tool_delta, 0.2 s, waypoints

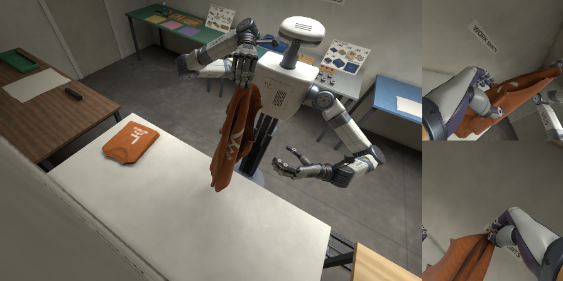R 141 361 537, -9 76 -64, -11 -65 -76, 0, tips 16 41 124, 22 52 126, 4 48 126, -12 47 122, -28 49 110. L 318 582 420, -68 -1 74, 74 0 68, 71, tips 15 -4 124, 21 -90 125, 4 -89 125, -12 -89 121, -28 -91 108. Base. Camera 1183, 5 77 63, 100 -7 0

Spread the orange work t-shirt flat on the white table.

R499499499500501499500t505538478i497476488m501488493r500500500l500500500 L501500500500500500501t500500500i500500499m500499500r500499500l500499500
